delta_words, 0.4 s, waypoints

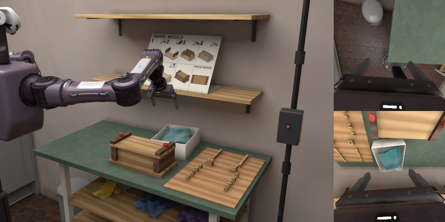R -10 433 1462, 19 87 46, -92 0 39, 110. L -715 519 1702, 13 99 -6, 87 -14 -47, 110. Base. Camera 1588, 0 30 95, 100 0 0

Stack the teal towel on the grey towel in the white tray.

done
